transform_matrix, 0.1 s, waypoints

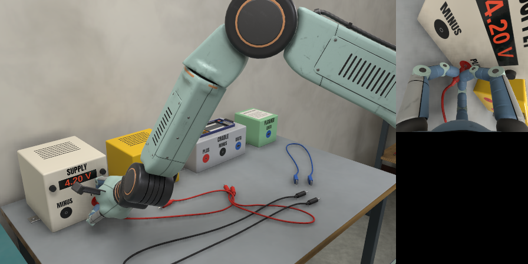R 615 299 40, 83 -1 -55, 26 -87 41, 5, tips 0 -14 132, 3 2 125, -11 7 132. Base. Camera -104 636 514, 69 -62 -36, -67 -74 0
matrix: 0.484 0.263 0.835 0.615 0.488 -0.873 -0.009 0.299 0.726 0.412 -0.551 0.040; gripper: 0.005; thumb: 0.000 -0.014 0.132; index: 0.003 0.002 0.125; middle: -0.011 0.007 0.132
base: 0.000 0.000 0.000

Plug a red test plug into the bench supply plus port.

matrix: 0.326 0.174 0.929 0.620 0.488 -0.873 -0.008 0.300 0.810 0.456 -0.369 0.043; gripper: 0.000; thumb: 0.000 -0.004 0.125; index: 0.002 0.001 0.126; middle: 0.001 -0.002 0.122
